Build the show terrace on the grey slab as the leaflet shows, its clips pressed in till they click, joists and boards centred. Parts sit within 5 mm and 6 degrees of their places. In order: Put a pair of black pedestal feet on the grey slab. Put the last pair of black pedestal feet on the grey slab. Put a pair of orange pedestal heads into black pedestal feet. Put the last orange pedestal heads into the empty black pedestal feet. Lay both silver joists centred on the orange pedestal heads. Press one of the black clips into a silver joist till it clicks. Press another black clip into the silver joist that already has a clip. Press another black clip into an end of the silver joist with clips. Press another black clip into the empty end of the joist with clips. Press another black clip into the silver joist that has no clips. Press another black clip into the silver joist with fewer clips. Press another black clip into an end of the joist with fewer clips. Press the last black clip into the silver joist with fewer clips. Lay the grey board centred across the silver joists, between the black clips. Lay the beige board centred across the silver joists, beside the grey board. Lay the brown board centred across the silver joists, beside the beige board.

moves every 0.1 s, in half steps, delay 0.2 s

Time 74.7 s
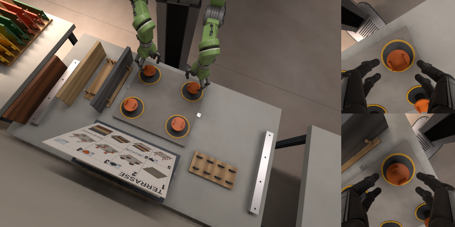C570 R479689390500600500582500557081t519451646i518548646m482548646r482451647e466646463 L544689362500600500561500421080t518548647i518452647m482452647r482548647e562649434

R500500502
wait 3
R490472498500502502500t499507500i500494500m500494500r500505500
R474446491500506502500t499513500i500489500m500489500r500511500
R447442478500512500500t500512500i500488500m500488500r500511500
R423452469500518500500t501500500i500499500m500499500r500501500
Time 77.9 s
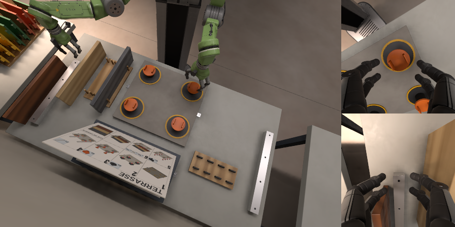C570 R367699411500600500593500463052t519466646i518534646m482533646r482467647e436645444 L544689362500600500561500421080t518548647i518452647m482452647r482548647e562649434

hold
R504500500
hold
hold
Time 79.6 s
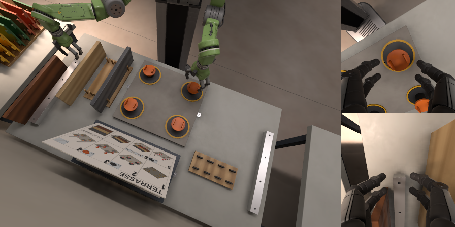C570 R367701411500600500593500463052t519466646i518534646m482533646r482467647e437645444 L544689362500600500561500421080t518548647i518452647m482452647r482548647e562649434

R506552498
R502554500
R502548502
R502536502
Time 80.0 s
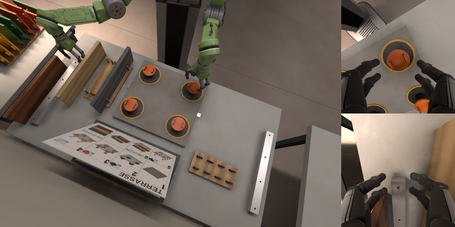C570 R368710411500600500593500462052t519466646i518534646m482533646r482467647e437648444 L544689362500600500561500421080t518548647i518452647m482452647r482548647e562649434

R502518502
hold
hold
hold
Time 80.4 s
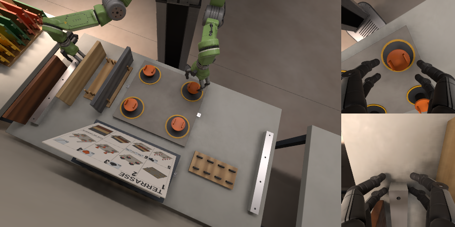C570 R368717411500600500593500462052t519466646i518534646m482533646r482467647e437649444 L544689362500600500561500421080t518548647i518452647m482452647r482548647e562649434

Rt500504500i500495500m500496500r500505500
R502496502
R507496512t500504500m500496500r500505500
R511498526t500504500i500496500m500496500r500505500
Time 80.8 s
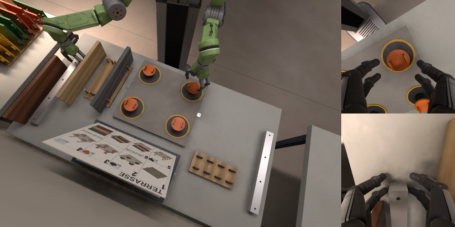C570 R368717411500600500593500462048t519468646i518532646m482532646r482469647e437649444 L544689362500600500561500421080t518548647i518452647m482452647r482548647e562649434

R520498545t500504500i500496500m500496500r500505500
R527496561t500504500i500496500m500496500r500505500
R531498573502500500500t500504500i500496500m500496500r500505500
R533498579t500504500i500496500m500496500r500505500
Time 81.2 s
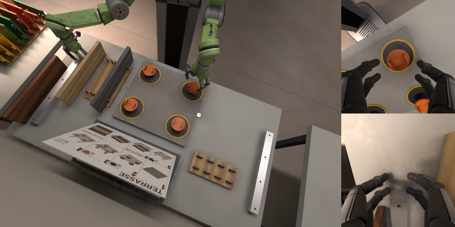C570 R371716419500600500593500462037t519474646i518527646m482526646r482475647e443651449 L544689362500600500561500421080t518548647i518452647m482452647r482548647e562649434

R536500581t500504500i500496500m500496500r500505500
R534500581t500504500i500496500m500496500r500505500 L502500500
R534498581t500504500i500496500m500496500r500505500
R534498581t500504500i500496500m500496500r500505500
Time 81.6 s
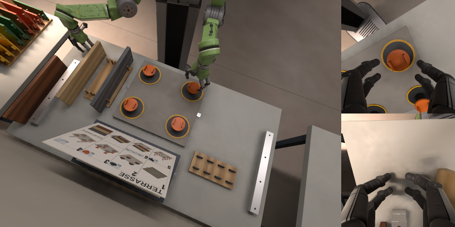C570 R378716437500600500593500462027t519479646i518522646m482522646r482481647e453653455 L544689362500600500561500421080t518548647i518452647m482452647r482548647e562649434

R533500577t500504500i500496500m500496500r500505500
R531500569t500504500i500496500m500496500r500505500
R522498553t500504500i500496500m500496500r500505500
R514498535t500504500i500496500m500496500r500505499
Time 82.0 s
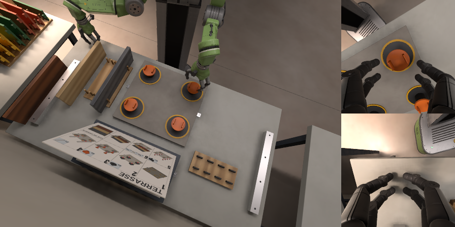C570 R385716451500600500593500462019t519483646i518518646m482518646r482486647e461653458 L544689362500600500561500421080t518548647i518452647m482452647r482548647e562649434

R507500518t500504500i500496500m500496500r500505499
R504500508t500504500i500496500m500496500r500505500
Rt500504500i500496500m500496500
Rt500504500i500496500m500496500r500503500
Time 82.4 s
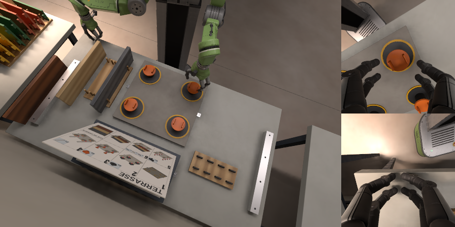C570 R387716458500600500593500462009t519488646i518513646m482513646r482492646e464653458 L544689362500600500561500421080t518548647i518452647m482452647r482548647e562649434

Rt500504500i500496500m500496500
Rt500504500i500496500m500496500
Ri500496500m500495500
Ri500497499m500497499r500503499
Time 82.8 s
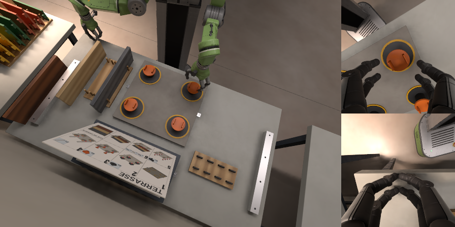C570 R387716458500600501593500462000t519494646i518509646m482509647r482495647e464653458 L544689362500600500561500421080t518548647i518452647m482452647r482548647e562649434

R500500500t500509496i500487494m500487494r500514494
Rt500504498i500494497m500494497r500507497
Ri500495498m500495498r500506498
R500500502
Rt500503499m500495498r500505498
Ri500496498
R498498492t500500499i500499499m500498498r500502498
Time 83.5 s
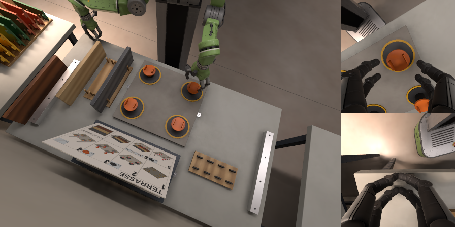C570 R387716458500600501593500462000t519495646i518507646m482508647r482495647e464653459 L544689362500600500561500421080t518548647i518452647m482452647r482548647e562649434

R491498476t500488500i500510500m500510500r500489500
R487498467t500475501i500523501m500523501r500475501
R484500465t500474501i500526501m500526501r500472501
R484500465t500483500m500518500r500480500
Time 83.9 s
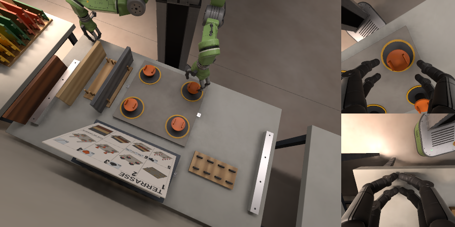C570 R385716453500600501593500462018t519482647i518516647m482517647r482486647e462653458 L544689362500600500561500421080t518548647i518452647m482452647r482548647e562649434

R486498465t500493499i500509499
R486498465498500500500i500502499m500502499r500497499
R486498465
R486498465
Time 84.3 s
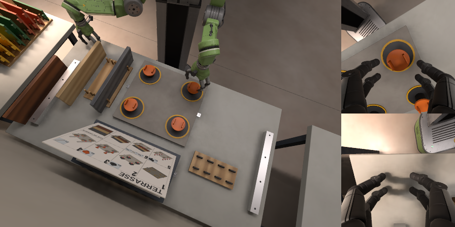C570 R382716445500600501593500462053t519466647i518534647m482534647r482466647e458653457 L544689362500600500561500421080t518548647i518452647m482452647r482548647e562649434

R486498463
R484498465
R484500465
R486500465
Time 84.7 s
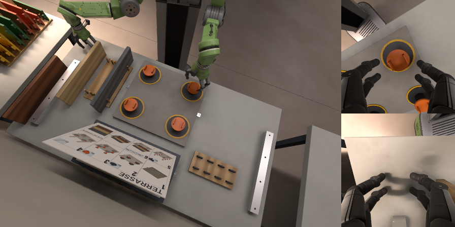C570 R379716438500600501593500462052t519465647i518534646m482534646r482466646e454653456 L544689362500600500561500421080t518548647i518452647m482452647r482548647e562649434

R486498465
R486498465498502500500
R486498465
R486498465
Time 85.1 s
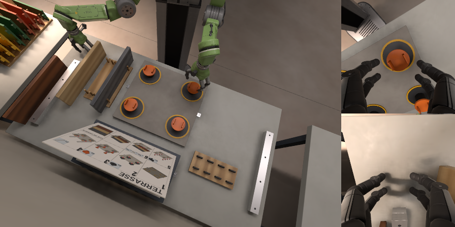C570 R375717430500600500593500462052t519465647i518534646m482534646r482466646e449653453 L544689362500600500561500421080t518548647i518452647m482452647r482548647e562649434

R486498465
R486498465
R484496463
R486498463
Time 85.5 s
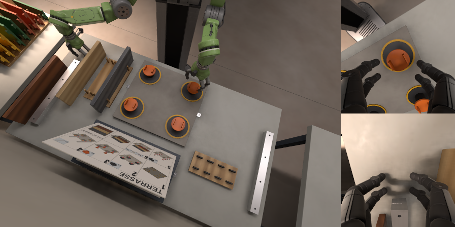C570 R371717420500600500592500462052t519465646i518534646m482534646r482466646e443651449 L544689362500600500561500421080t518548647i518452647m482452647r482548647e562649434

R484498461
R484498461
R486498463
R491496474
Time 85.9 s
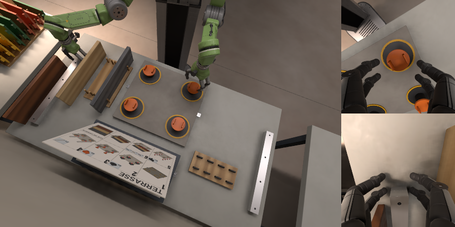C570 R368717412500600500592500461052t519465646i518534646m482534646r482466646e437649445 L544689362500600500561500421080t518548647i518452647m482452647r482548647e562649434

R495496488
R500498498
hold
hold
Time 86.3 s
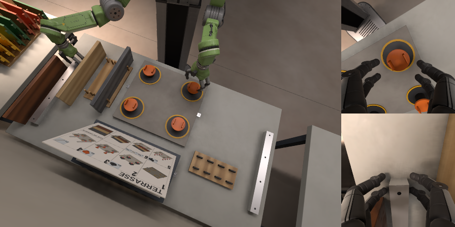C570 R366717408500600500592500462052t519465646i518534646m482534646r482466646e435648442 L544689362500600500561500421080t518548647i518452647m482452647r482548647e562649434

hold
Rt500503500i500498500m500498500r500503500
Rt500505500i500495500m500495500r500505500
Rt500505500
Rt500505500i500495500m500495500r500505500
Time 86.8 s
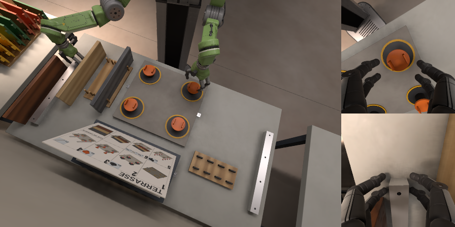C570 R366717408500600500592500461048t519468647i518532646m482532646r482468646e435649443 L544689362500600500561500421080t518548647i518452647m482452647r482548647e562649434

Rt500505500i500495500m500495500r500505500
Rt500505500i500495500m500499500r500505500
Rt500505500i500496500m500501500r500505500
Rt500505500i500495500r500499500
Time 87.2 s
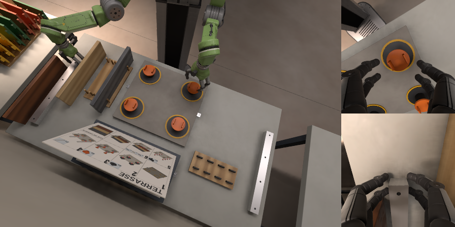C570 R366717408500600500592500462036t519474647i518526646m482528647r482473647e435649443 L544689362500600500561500421080t518548647i518452647m482452647r482548647e562649434

Rt500505500i500496500r500499500
Rt500505500i500496500
Rt500505500i500496500
Rt500505500i500496500
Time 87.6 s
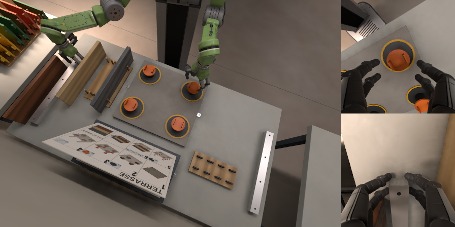C570 R366717408500600500592500461024t519481647i518521646m482529647r482473647e435649443 L544689362500600500561500421080t518548647i518452647m482452647r482548647e562649434

Rt500505500i500496500
Rt500505500i500496500
Rt500505500i500496500
Rt500505500i500496500
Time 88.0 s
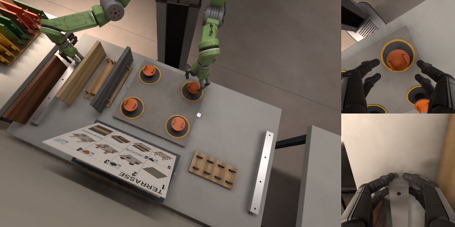C570 R366717408500600500592500461015t519486647i518517646m482529647r482473647e435649443 L544689362500600500561500421080t518548647i518452647m482452647r482548647e562649434

Rt500505500i500496500
Rt500505500i500495500
Rt500504500i500495500
Ri500495500
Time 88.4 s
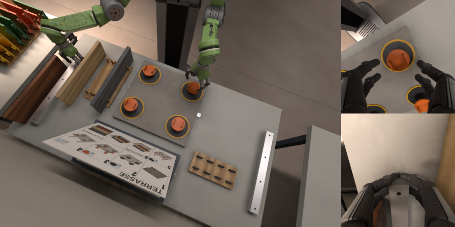C570 R366717408500600500592500461004t519493647i518512646m482529647r482473647e435649443 L544689362500600500561500421080t518548647i518452647m482452647r482548647e562649434

Ri500495500
Ri500499500m500499500r500501500
Rt500507497i500491496m500490498r500510498
Rt500501499i500496499m500498500r500502500
Rt500502499i500497499m500499500r500502500
Rt500504498i500494497m500495499r500505498
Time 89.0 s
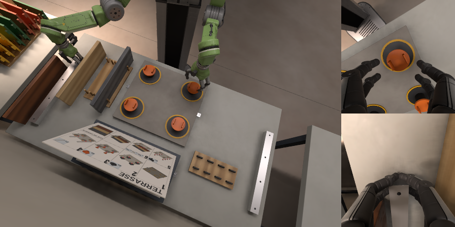C570 R366717408500600500592500461000t519495647i518508647m482528647r482475647e435649443 L544689362500600500561500421080t518548647i518452647m482452647r482548647e562649434

Ri500494497r500505498
hold
hold
Ri500494498r500505499
hold
Rt500503498i500495498
hold
hold
Rt500503499
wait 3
Ri500496498
hold
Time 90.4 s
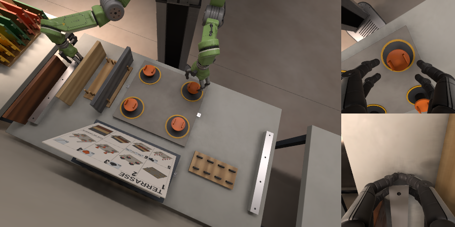C570 R366717408500600500592500461000t519495646i518508646m482528646r482475646e435649443 L544689362500600500561500421080t518548647i518452647m482452647r482548647e562649434

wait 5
Rt500502498
hold
hold
hold
Rt500503499
hold
R507496512
R513496527
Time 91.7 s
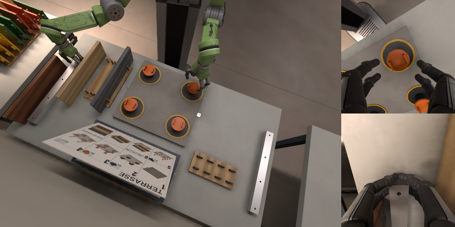C570 R366717408500600500592500461000t519494646i518507646m482528646r482475646e435649443 L544689362500600500561500421080t518548647i518452647m482452647r482548647e562649434

R520498545r500505499
R527498561
R531498573i500497499
R536498581
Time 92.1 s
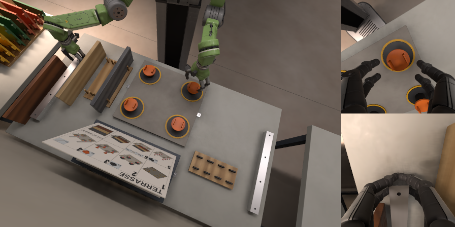C570 R370717417500600500592500461000t519495646i518507646m482528646r482475646e441651447 L544689362500600500561500421080t518548647i518452647m482452647r482548647e562649434

R536498583t500502499
R536498581
R536500581502498500500
R534500581
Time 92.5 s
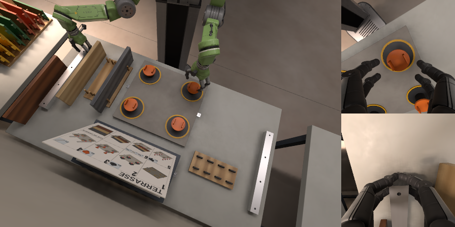C570 R377716434500600499592500462000t519494646i518508646m482528646r482475646e452653454 L544689362500600500561500421080t518548647i518452647m482452647r482548647e562649434

R531498577
R531500571
R524500553
R516498535
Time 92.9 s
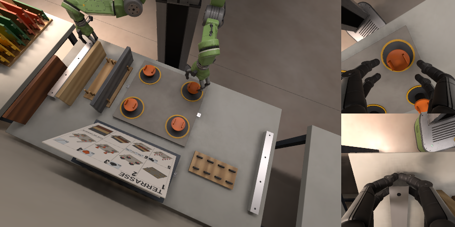C570 R384716450500600500593500462000t519494646i518507646m482528646r482475646e461654458 L544689362500600500561500421080t518548647i518452647m482452647r482548647e562649434

R507498520
R502500510
hold
hold
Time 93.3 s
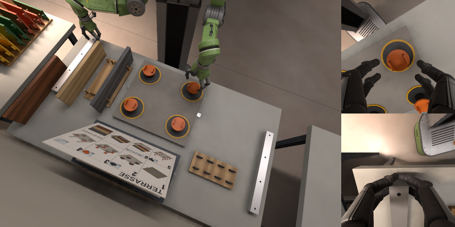C570 R386717455500600500593500462000t519494646i518508646m482528646r482475646e463653458 L544689362500600500561500421080t518548647i518452647m482452647r482548647e562649434

hold
Rt500503499
hold
hold
hold
hold
hold
hold
hold
hold
Rt500502499
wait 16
R502498500t500501499i500498499m500496499r500504499
R502496500t500492501i500507501m500499500r500500499
Rt500478501i500521501m500504500r500494500
Rt500473500i500527500m500506500r500492500
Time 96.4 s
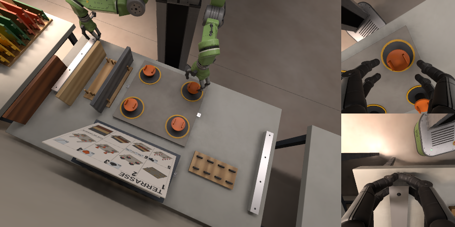C570 R386716455500600500593500462000t519494646i518508646m482528646r482475646e463653458 L544689362500600500561500421080t518548647i518452647m482452647r482548647e562649434

Rt500479500m500506500r500492501
R502494502t500490499m500503500r500495500
R502470502t500497500i500504500r500498500
R500440502i500501500
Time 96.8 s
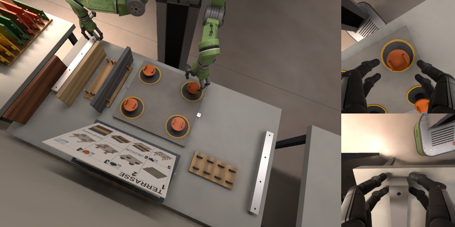C570 R386716455500600500593500462053t519465647i518534647m482534647r482466647e463653458 L544689362500600500561500421080t518548647i518452647m482452647r482548647e562649434

R500412502
R502396502t500501500i500499500
R502390502
R502396502
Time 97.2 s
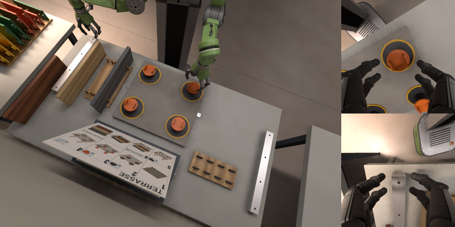C570 R386699455499600500593501462054t519465646i518535647m482534647r482466647e462649458 L544689362500600500561500421080t518548647i518452647m482452647r482548647e562649434

R500416500
R500440500e492458500 Le500502500
R500468502
hold
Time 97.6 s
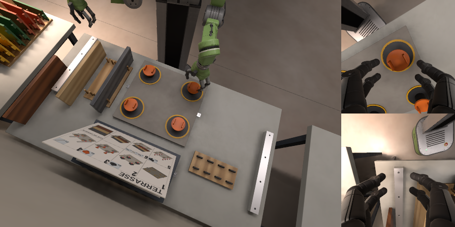C570 R386680455499600500593501462053t519466646i518534647m482534647r482466647e460640458 L544689362500600500561500421080t518548647i518452647m482452647r482548647e562649434

hold
hold
hold
B505504497
B514510491
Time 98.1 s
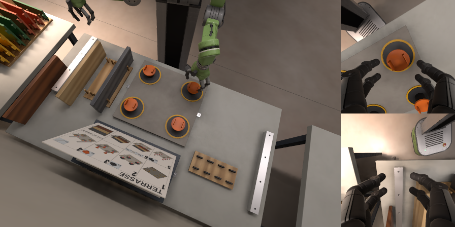C570 R386679455500600500593500462053t519466646i518534647m482534647r482466647e459639458 L544689362500600500561500421080t518548647i518452647m482452647r482548647e562649434

B524518485
R507496490 B532524479
B540529475
B547534471
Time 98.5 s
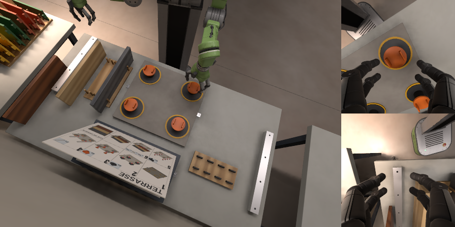C570 R389679453500600499591500459053t519466646i518534647m482534647r482466647e465639451 L544688355500600499559499419081t518548647i518452647m482452647r482548647e566649422

B550536469
B552537467
R498500502 B552537467
B551536468
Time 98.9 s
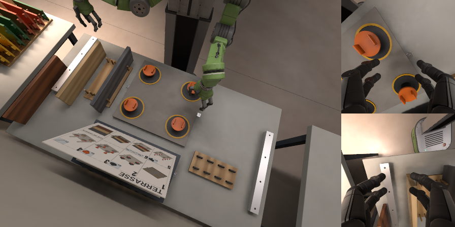C570 R400679440500600500587500451053t519466646i518534647m482534647r482466647e475639432 L546689329500600500551500414081t518548647i518452647m482452647r482548647e573649394

B547534470
B541530473
B533525478
B525518484
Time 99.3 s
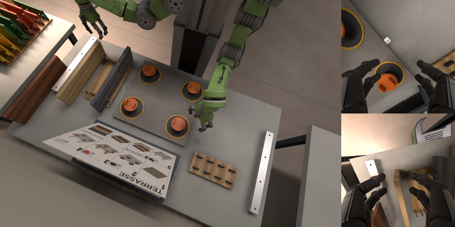C570 R409679429500600500583500444053t519466646i518534647m482534647r482466647e481639418 L544689306500600500544500410081t518548647i518452647m482452647r482548647e576649372

R498502509498500501500 B516511490
B507505496
hold
hold
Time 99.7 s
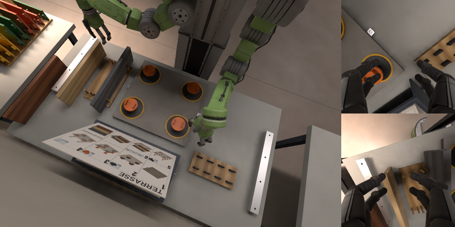C570 R414679422499600500580501440053t519466646i518534647m482534647r482466647e485639406 L543689291500600500539500408081t518548647i518452647m482452647r482548647e578649357

hold
R501498497
hold
hold
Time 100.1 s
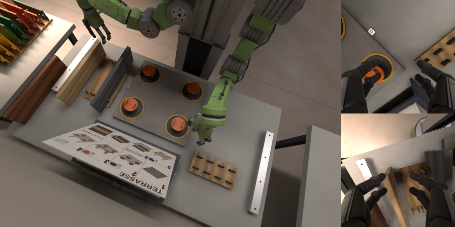C570 R413679423500600500580500440053t519466646i518534647m482534647r482466647e485639407 L542689293500600500539500408081t518548647i518452647m482452647r482548647e578649357

hold
hold
hold
R475498495500496500500 L530502489500494500500t500494500i500506500m500506500r500495500
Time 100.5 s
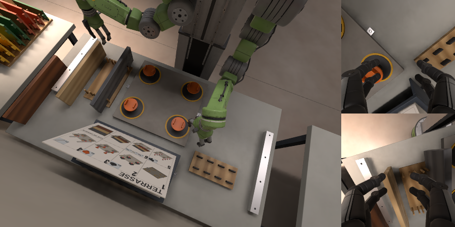C570 R413679422500600500580500440053t519466646i518534647m482534647r482466647e485639406 L542689292500600500539500408081t518548647i518452647m482452647r482548647e578649356

R448496483500492500500 L559508473500486500500t500489500i500511500m500511500r500489500
R425498473500488500500 L580510462500480500500t500489500i500512500m500512500r500488500
R411500471500488500500 L594512454500476500500t500499500i500501500m500501500r500499500
R405498471501486502500 L600514452500474500500t500496499i500507499m500507499r500493499
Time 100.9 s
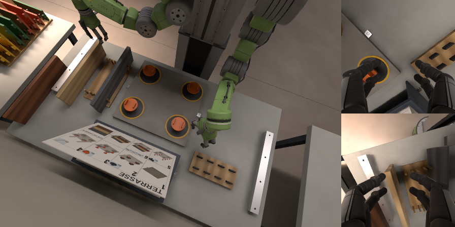C570 R408679421500600500582500442053t519466646i518534647m482534647r482466647e480638407 L548690289500600500544500410070t518542647i518457647m482457647r482544647e579650356

R404498469499486503500 L601512454499474498500t500498500i500502500m500502500r500498500
R406502469499486503500 L603512455499476498500i500503500m500503500r500497500
R407508471499486503500 L603512453497476499500t500493499i500510499m500510499r500490499
R416524472499486503500 L603512453497474499500t500499500i500502500m500502500r500498500
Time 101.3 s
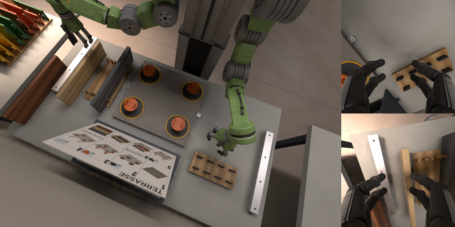C570 R385679413501600500588499452053t519466646i518534647m482534647r482466647e456635407 L572693277499600501562501421056t518536646i518464646m482464646r482536646e582650350

R428536477499488504500 L603512453499474498500t500494499i500508499m500508499r500492499e523504453
R453540485 L603512453499476498500t500502501i500497501m500497501r500503501
R481536493 L603512453499476498500
R496520499 L605512453497474499500
